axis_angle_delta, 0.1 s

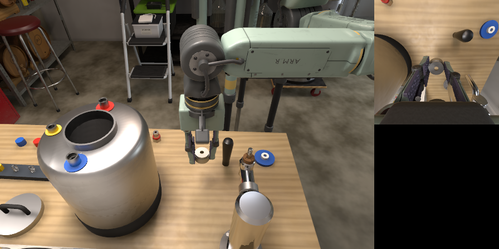R 438 -462 127, 0 1 -100, 49 87 1, 33. Base. Camera 744 -640 553, -66 31 -69, 46 89 -4

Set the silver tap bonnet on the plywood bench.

position: 0.0 0.0 -5.2; rotation: -0.03 0.02 -1.00 22.3; gripper: 2.5
base: 0.0 0.0 0.0
